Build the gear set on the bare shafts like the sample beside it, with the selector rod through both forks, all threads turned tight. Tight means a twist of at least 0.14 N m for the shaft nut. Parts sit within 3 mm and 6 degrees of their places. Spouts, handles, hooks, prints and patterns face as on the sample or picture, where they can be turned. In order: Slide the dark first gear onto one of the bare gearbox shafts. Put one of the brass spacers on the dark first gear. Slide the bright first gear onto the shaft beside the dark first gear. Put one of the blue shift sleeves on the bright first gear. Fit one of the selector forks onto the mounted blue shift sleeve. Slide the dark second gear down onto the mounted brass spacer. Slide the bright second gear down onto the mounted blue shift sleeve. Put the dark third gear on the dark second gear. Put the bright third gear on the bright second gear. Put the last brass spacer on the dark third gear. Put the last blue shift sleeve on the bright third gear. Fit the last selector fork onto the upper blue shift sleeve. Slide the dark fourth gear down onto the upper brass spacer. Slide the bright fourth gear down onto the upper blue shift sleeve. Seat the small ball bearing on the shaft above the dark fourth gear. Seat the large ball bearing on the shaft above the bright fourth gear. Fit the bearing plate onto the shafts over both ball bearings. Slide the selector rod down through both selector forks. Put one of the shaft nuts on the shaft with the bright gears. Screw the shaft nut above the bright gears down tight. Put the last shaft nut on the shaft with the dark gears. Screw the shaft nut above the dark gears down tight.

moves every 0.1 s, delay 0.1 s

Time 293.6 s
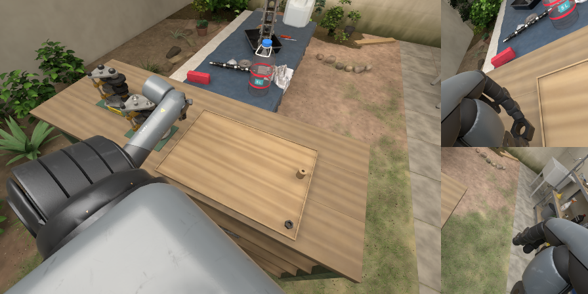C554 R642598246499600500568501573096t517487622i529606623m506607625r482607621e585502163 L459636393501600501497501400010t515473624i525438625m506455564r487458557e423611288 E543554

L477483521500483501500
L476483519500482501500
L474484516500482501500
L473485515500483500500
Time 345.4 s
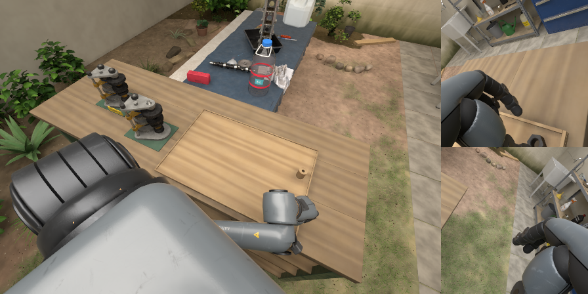C554 R642598246499600499568501573096t517487622i529606623m506607625r482607621e585501163 L561656292502600500408502462023t517481623i526427625m506456575r487459567e448622281 E543554

L502500502500483500500e509502491
L494510507500483500500e499500502
L488517510500484500500e494499499
L490518508500488500500
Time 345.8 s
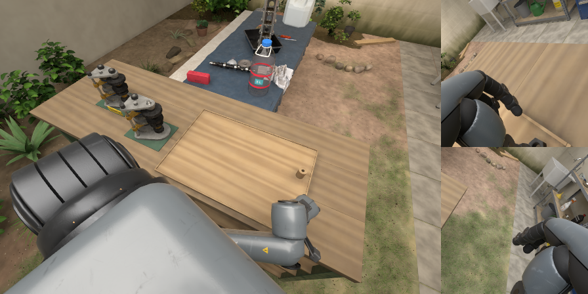C554 R642598246499600500568501573096t517487622i529606623m506607625r482607621e585501164 L561658293502600501421502439023t517481623i526427625m506456575r487459567e452623276 E543554

L494516504500492500500
L498509500500496500500
hold
hold
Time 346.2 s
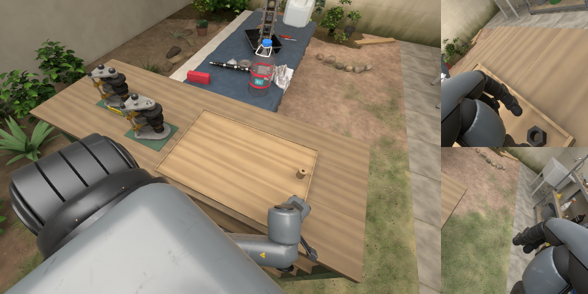C554 R642598246499600500568501573096t517487622i529606623m506607625r482607621e585501164 L558663295502600501428502431023t517481623i526427625m506456575r487459567e450623274 E543554

hold
hold
hold
L500509501
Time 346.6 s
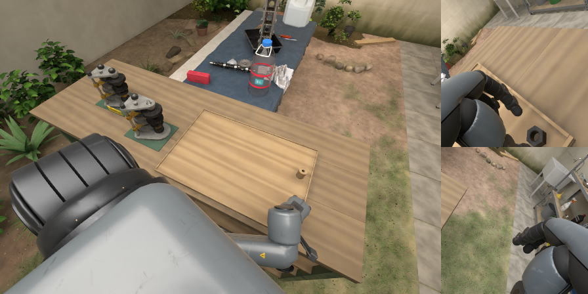C554 R642598246499600499568501573096t517487622i529606623m506607625r482607621e585501163 L559663295502600501428502431023t517481623i526427625m506456575r487459567e450623273 E543554

L500519501
L500521501
L499519500
L499515500
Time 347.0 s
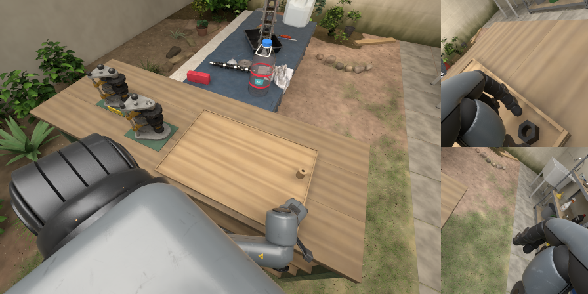C554 R642598246499600500568501573096t517487622i529606623m506607625r482607621e585501163 L558670295502600501428502431023t517481623i526427625m506456575r487459567e450623274 E543554

L500509500
L500504500
hold
hold
Lt500495501i499506500
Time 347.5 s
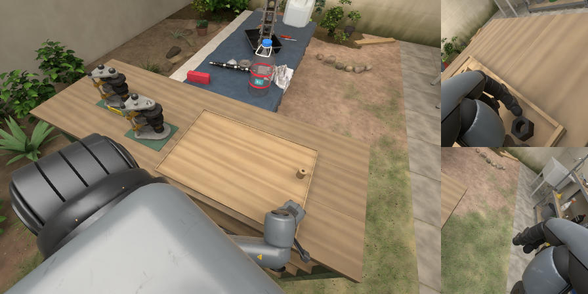C554 R642598246499600500568501573096t517487622i529606623m506607625r482607621e585501164 L559674295502600501428502431023t516481623i526427625m506456575r487459567e450623274 E543554

Lt501489501i499512500
Lt501488500i499512500
Lt501490499i500507499
Lt501497499
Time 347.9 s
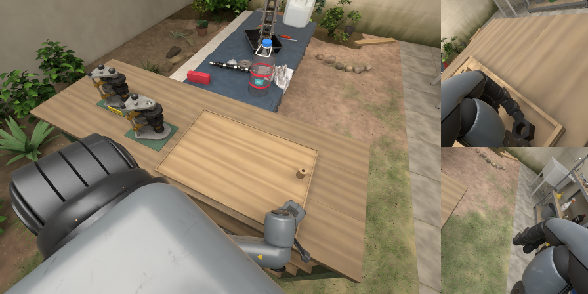C554 R642598246499600500568501573096t517487622i529606623m506607625r482607621e585501164 L559673295502600501428502431012t516475624i525437626m506456575r487459567e450623274 E543554

Lt501492498i499509497m500500499r500500499
Lt502486496i499514495m500500497r500500497
Lt502482495i499517494
L500496501m500500497r500500497
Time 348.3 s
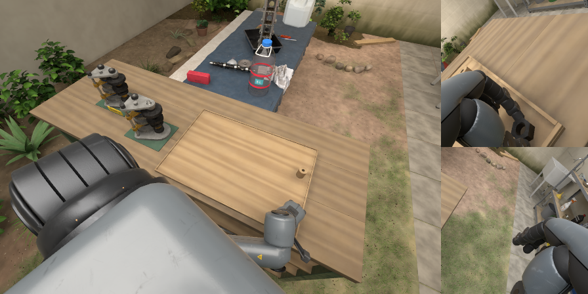C554 R642598246499600500568501573096t517487622i529606623m506607625r482607621e585501164 L559674295502600501428502431011t516474624i525438625m506456573r487459565e450623274 E543554

L500485501m500500497r500500497
L498475508t504484496m500500497
L495471521m500500497r500500497
L491473533
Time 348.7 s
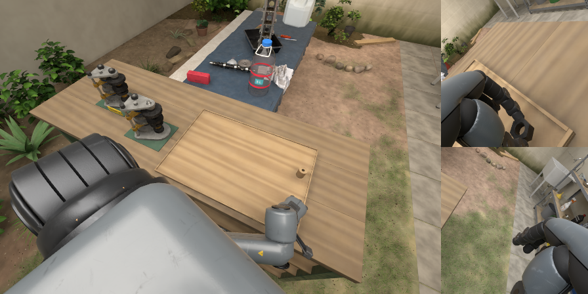C554 R642598246499600500568501573096t517487622i529606623m506607625r482607621e585501164 L558666298502600501428502431010t514473623i525438625m506456569r487459561e449622274 E543554

L487477542m500500497r500500497e493497522
L483481546500500501500
L481482547
L478483546t505484496m500500497r500499498
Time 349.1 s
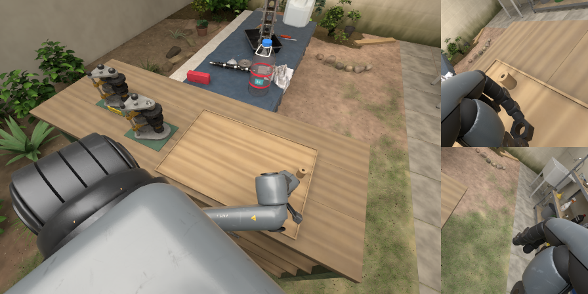C554 R642598245499600500568501573096t517487622i529606623m506607625r482607621e585501163 L552656316501600501427501431010t515474623i525438625m506456566r487459558e446621282 E543554

L475483545
L473483544
L472484543
L471484542500498500500
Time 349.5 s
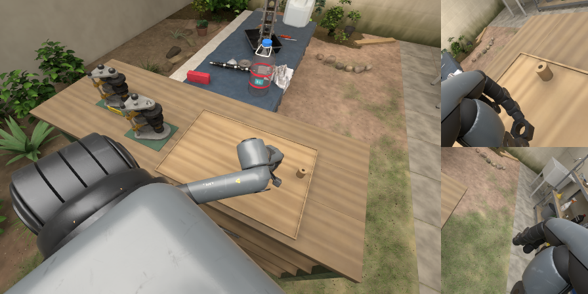C554 R642598246499600500568501573096t517487622i529606623m506607625r482607621e585501164 L541649336501600501427501431010t515474623i525438625m506456564r487458557e439618290 E543554

L469484540500496500500e481487514
L467484538501493500500e483488510
L466484538501489500500
L465485536500486501500
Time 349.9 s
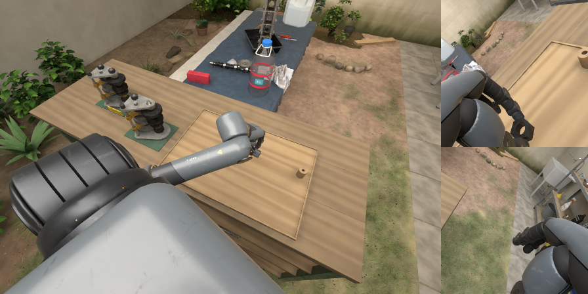C554 R642598246499600500568501573096t517487622i529606623m506607625r482607621e585501163 L527641354502600501433502426010t515474623i525438625m506456563r487458557e431613295 E543554

L463484536500483501500
L462484534500482500500
L461485532500483500500
L459485531501483501500
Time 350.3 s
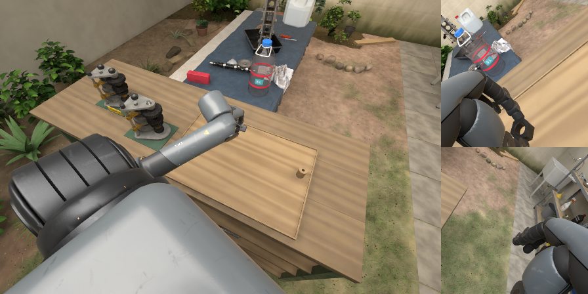C554 R642598246499600500568501573096t517487622i529606623m506607625r482607621e585501163 L510634369501600501454502411010t515474623i525438625m506456563r487458557e428611295 E543554

L458485530501482501500
L457485528500482501500
L456486527500483500500
L455486525501483500500
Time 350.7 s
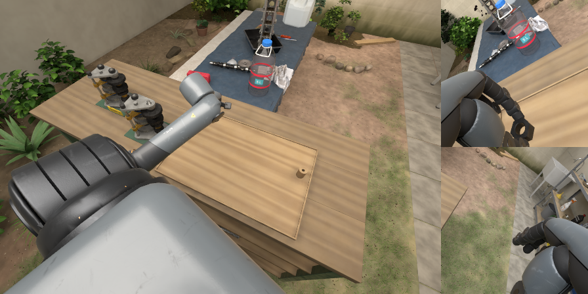C554 R642598246499600500568501573096t517487622i529606623m506607625r482607621e585501163 L491628382501600501479502402010t515474623i525438625m506456563r487458557e426610296 E543554

L454486523500482501500e494494504
L452487522500482501500e494494505
L452488520500483501500e495495504
L452489517500483501500e495496503
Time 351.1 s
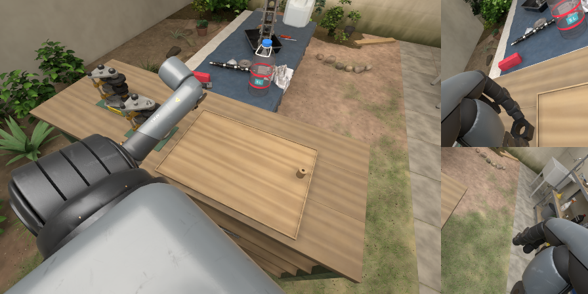C554 R642598246499600500568501573096t517487622i529606623m506607625r482607621e585501163 L470622393501600502506502400010t515474623i525438625m506456563r487458557e424608297 E543554

L451489516501483501500
L449490514501483501500
L449492511500483500500
L449495508500483500500
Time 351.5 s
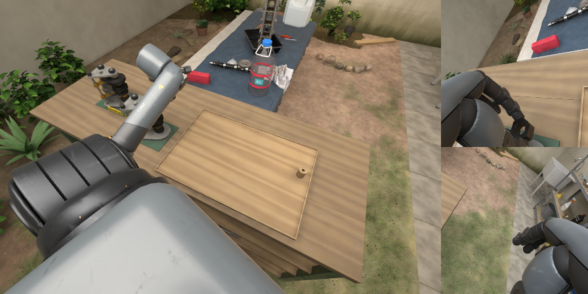C554 R642598246499600500568501573096t517487622i529606623m506607625r482607621e585501163 L448617399500600502531502405010t515474623i525438625m506456563r487458557e422606299 E543554

L449497505500484501500t506484496i499517494m500499500r500499500
L457501502500488501500
L469506501
L483507500e493498494
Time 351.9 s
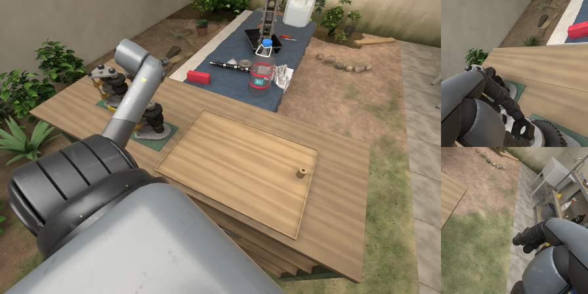C554 R642598246499600500568501573096t517487622i529606623m506607625r482607621e585501163 L428617402500600502550502414011t517474624i525438625m506455563r486457556e420605298 E543554

L494503499
hold
hold
Lt503484496
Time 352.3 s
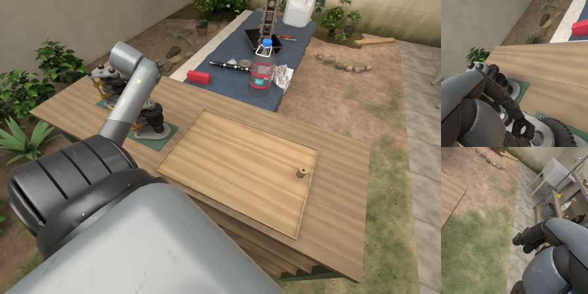C554 R642598246499600500568501573096t517487622i529606623m506607625r482607621e585501164 L425618401499600502550502414011t517474624i525438625m506455563r486457557e418604297 E543554

L500500500
L500501500
L499506500
L498512501
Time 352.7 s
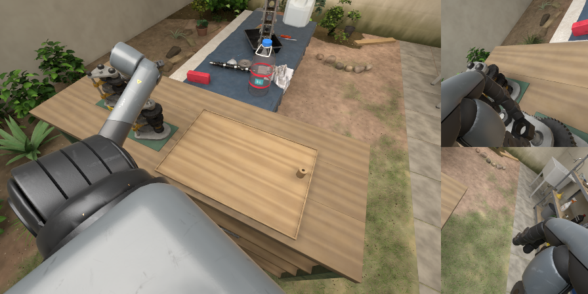C554 R642598246499600500568501573096t517487622i529606623m506607625r482607621e585501164 L425619402499600502550502414011t517474624i525438625m506455563r486457557e418604297 E543554

L499515501
L500514500
L499510499
L499506500
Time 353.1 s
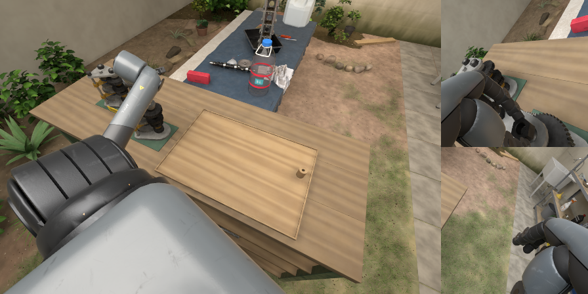C554 R642598246499600500568501573096t517487622i529606623m506607625r482607621e585501163 L424625402499600502550502414011t517474624i525438625m506455563r486457557e419605295 E543554

L500503500
L500502500
hold
hold
Lt503483496i499515494
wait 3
L500501500
L500500499
L498499500
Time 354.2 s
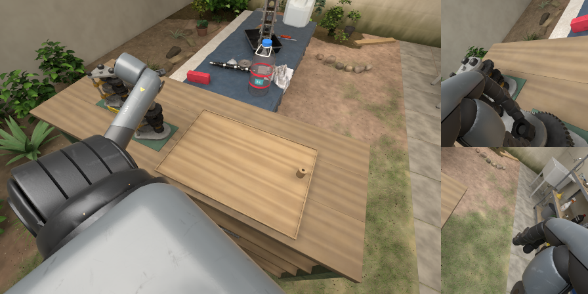C554 R642598246499600500568501573096t517487622i529606623m506607625r482607621e585501164 L424626402499600502550502414011t517475624i525438625m506455563r486457557e419606295 E543554

hold
L499501500
hold
L499502500
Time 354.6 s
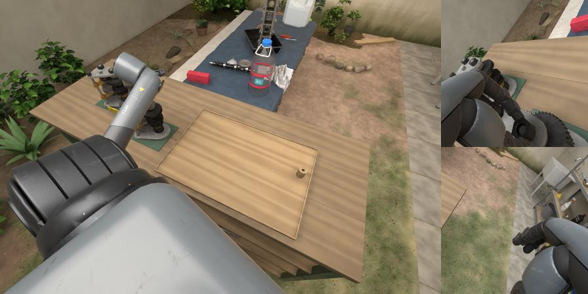C554 R642598246499600500568501573096t517487622i529606623m506607625r482607621e585501164 L424626402499600502550502414011t517475624i525439625m506455563r486457557e419606295 E543554

hold
L500503500
Lt502483496
L499503500
L499502502
L500502501
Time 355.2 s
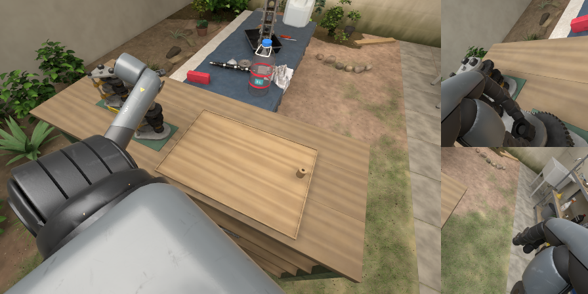C554 R642598246499600500568501573096t517487622i529606623m506607625r482607621e585501164 L424626402499600502550502414011t516475624i525439624m506455563r486457557e419606295 E543554

L500502499
hold
L499503499
hold
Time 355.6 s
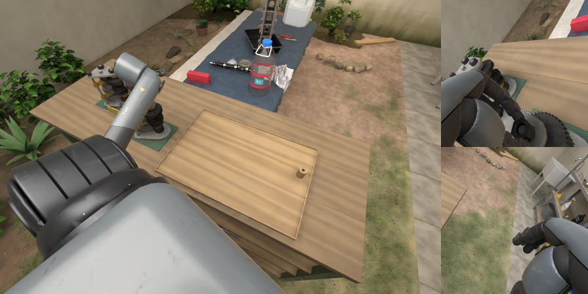C554 R642598246499600500568501573096t517487622i529606623m506607625r482607621e585501164 L424626402499600502550502414011t516475624i525439624m506455563r486457557e419606295 E543554

L500503500
L500502500
L500501499500500499500
hold
L500502500500500500500
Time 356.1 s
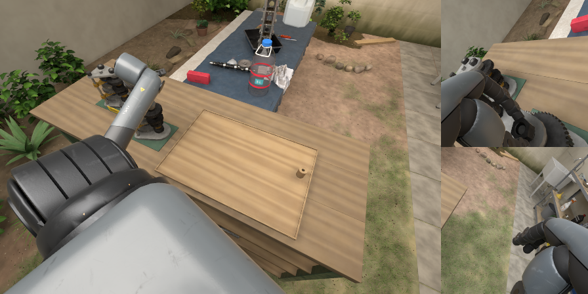C554 R642598246499600500568501573096t517487622i529606623m506607625r482607621e585501164 L425626402500600502550502414011t516474624i525438624m506455563r486457557e419606294 E543554

hold
L500503500
hold
L500502499
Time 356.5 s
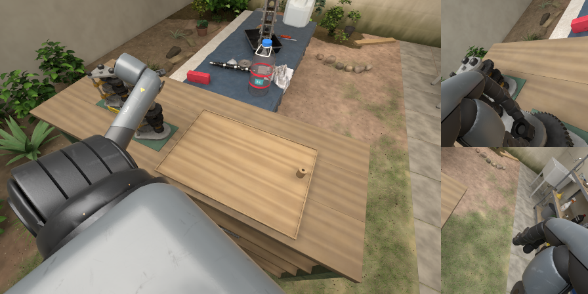C554 R642598246499600500568501573096t517487622i529606623m506607625r482607621e585501164 L424626402500600502551502414011t516474624i525438624m506455563r486457557e419606295 E543554

L500501500
L500502500
hold
L501503500
hold
L500503499
L499502498
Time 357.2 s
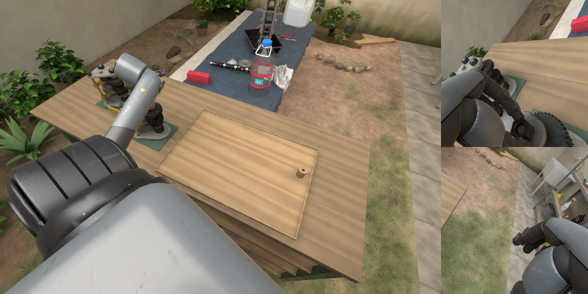C554 R642598246499600500568501573096t517487622i529606623m506607625r482607621e585501164 L425626402500600502551502414011t515474624i525438625m506455563r486457557e420606295 E543554

hold
L500501499
L499500498
L498501499
hold
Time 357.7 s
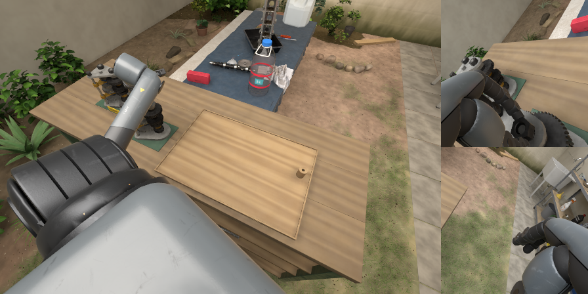C554 R642598246499600499568501573096t517487622i529606623m506607625r482607621e585501163 L424626401500600502551502414010t516474624i525438625m506455563r486457557e419606294 E543554

L499502499
L499503500
hold
L498503499
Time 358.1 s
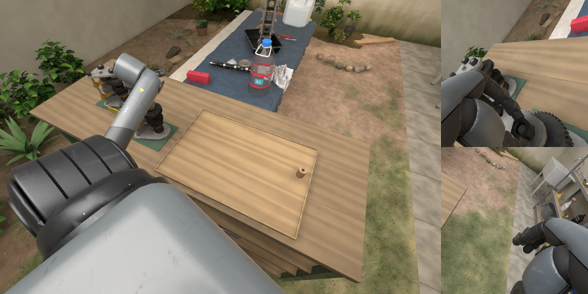C554 R642598246499600500568501573096t517487622i529606623m506607625r482607621e585501164 L424626402500600502550502414010t516474624i525438625m506455563r486457557e419606294 E543554

L497502500
L498501500
L499501500
L499502501
hold
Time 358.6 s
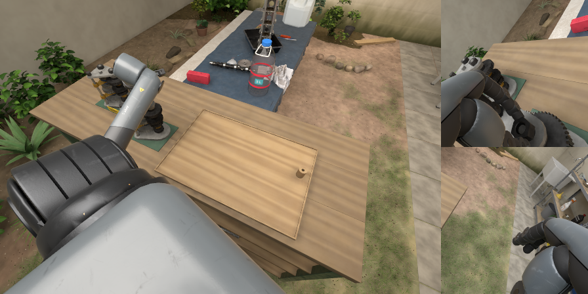C554 R642598246499600500568501573096t517487622i529606623m506607625r482607621e584501164 L424626402500600502550502414011t516474624i525438625m506455563r486457557e419606294 E543554

L499503500
hold
L497502501
L498501501
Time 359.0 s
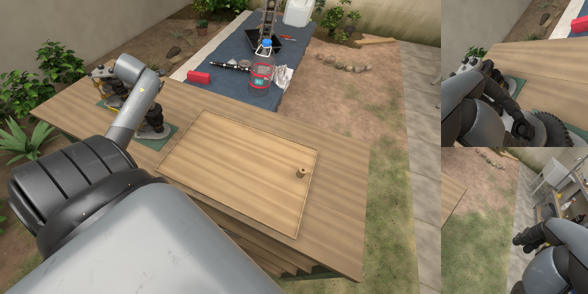C554 R642598246499600500568501573096t517487622i529606623m506607625r482607621e584501164 L424626402500600502550502414011t516474624i525438625m506455563r486457557e419606294 E543554

L499502501
hold
L499503501
hold
L499502501
L499501502
Lt505483496
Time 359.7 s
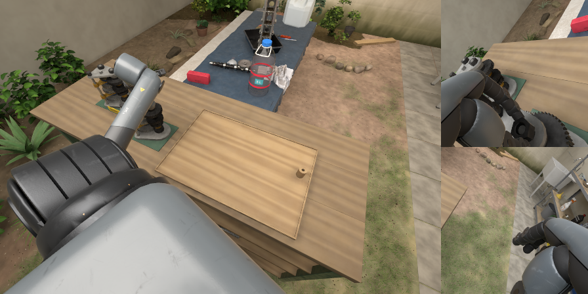C554 R642598246499600500568501573096t517487622i529606623m506607625r482607621e584501164 L424626402500600502550502414011t516474624i525439624m506455563r486457557e419606295 E543554

L500502501
hold
L500503501
hold
L500502502
L500502503
L501501503
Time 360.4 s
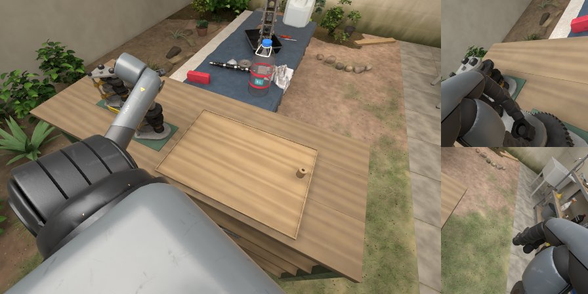C554 R642598246499600500568501573096t517487622i529606623m506607625r482607621e585501164 L424626402500600502550502414011t516475624i525439624m506455563r486457557e420606295 E543554

L501500503
L501500502
L501501501
hold
L501502501
hold
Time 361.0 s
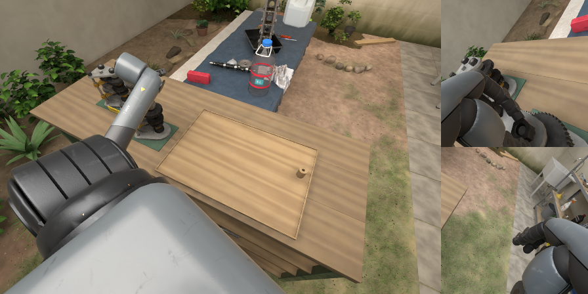C554 R642598246499600500568501573096t517487622i529606623m506607625r482607621e585501164 L425626402500600502551502414011t516475624i525439624m506455563r486457557e420606295 E543554

hold
L503501501
L504501501
L503500501
L503499500
L503500500
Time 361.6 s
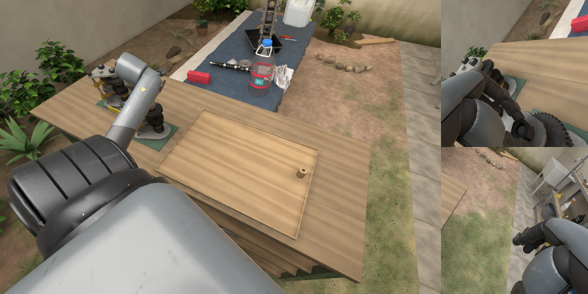C554 R642597246499600500568501573096t517487622i529606623m506607625r482607621e585501164 L425626402500600502551502414011t516475624i525439624m506455563r486457557e420606295 E543554

L502501500
hold
L502502500
L502503500
hold
L504502499
L504501499
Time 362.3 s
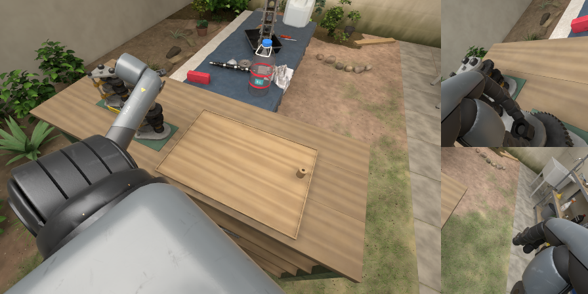C554 R642598246499600500568501573096t517487622i529606623m506607625r482607621e585501164 L425626402499600502551502414011t516474624i525438625m506455563r486457557e420606295 E543554

L501501500
L500501500
L501502500
hold
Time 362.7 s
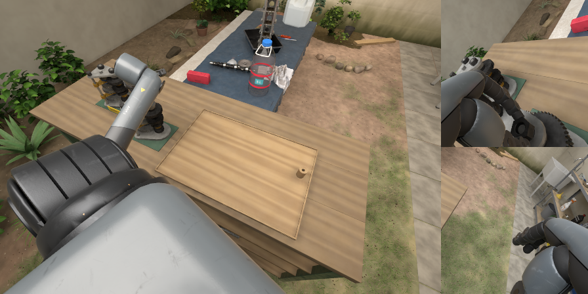C554 R642598246499600500568501573096t517487622i529606623m506607625r482607621e585501164 L425626402500600502551502414010t516473624i525438625m506455563r486457557e420606294 E543554

L501503500
hold
L501501498
hold
L500501499
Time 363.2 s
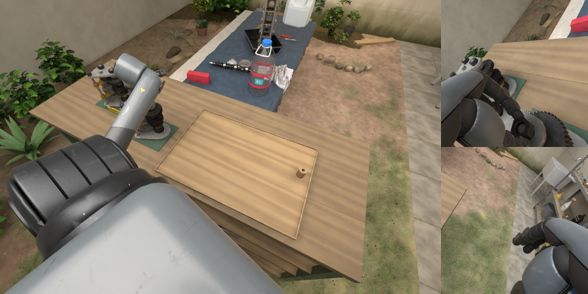C554 R642598246499600499568501573096t517487622i529606623m506607625r482607621e585501163 L425626401500600502551502414010t516473624i525437625m506455563r486457557e420606294 E543554

L500499498
L500500498
L500501499
L500502500
hold
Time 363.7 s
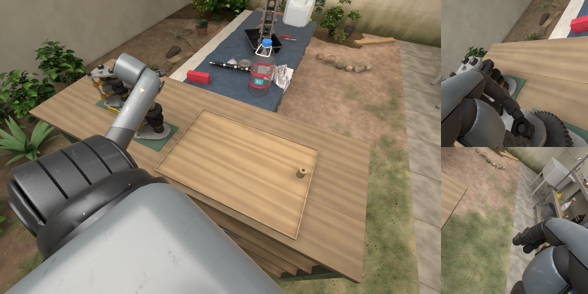C554 R642598246499600499568501573096t517487622i529606623m506607625r482607621e585501163 L425626401500600502550502414010t517473624i525437625m506455563r486457557e420606294 E543554

L499503499
L499502499
L498501499
L498501500t503485496
hold
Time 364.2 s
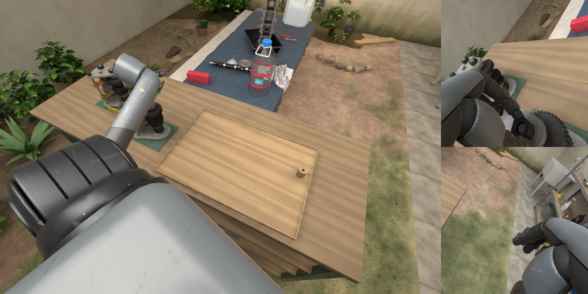C554 R642598246499600499568501573096t517487622i529606623m506607625r482607621e585501163 L424626401500600502550502414010t517473624i525437625m506455563r486457557e420606294 E543554

L499502500
L499503500
hold
L497502500
L497501500
L498501500
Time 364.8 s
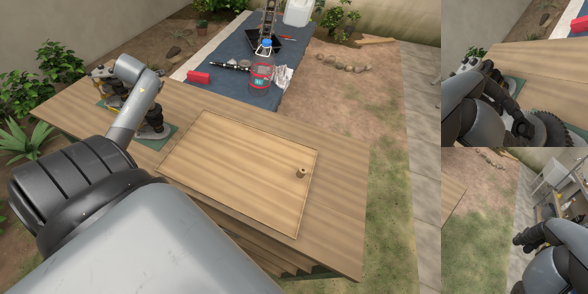C554 R642598246499600500568501573096t517487622i529606623m506607625r482607621e585501164 L424626402500600502550502414010t517473624i525437625m506455563r486457557e420606294 E543554

L499502500
hold
L499503500
hold
L497502501
L498501501
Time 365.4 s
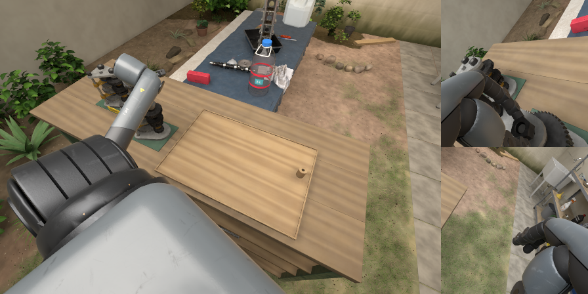C554 R642598246499600500568501573096t517487622i529606623m506607625r482607621e585501164 L424626402500600502550502414010t517473624i525437625m506455563r486457557e420606294 E543554

hold
L499502500
L499503500
hold
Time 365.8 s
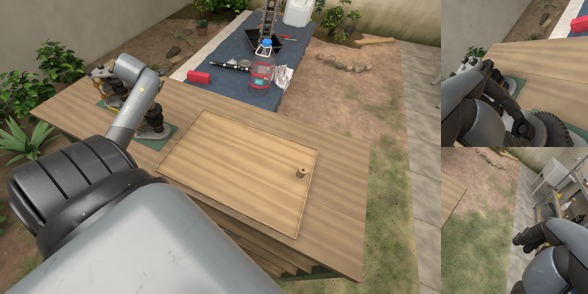C554 R642598246499600500568501573096t517487622i529606623m506607625r482607621e585501164 L424626402500600502550502414011t517474624i525438625m506455563r486457557e420606294 E543554

hold
L498502502
L498501501
L499502501
hold
